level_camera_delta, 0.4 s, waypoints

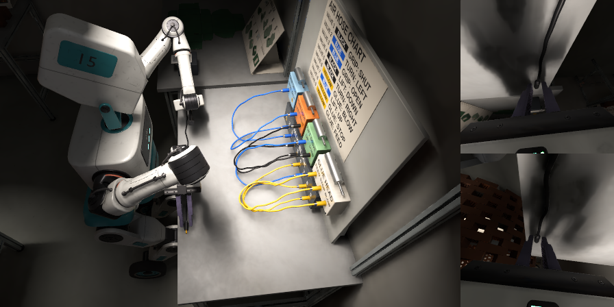R -161 1017 408, 6 71 -71, 100 0 8, 22. L -214 1015 1021, -21 71 68, -95 0 -30, 25. Base. Camera 1037, 0 82 58, 100 0 0

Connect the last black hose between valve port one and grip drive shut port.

R500504500500500500500 L500505500500500500500 B500500500
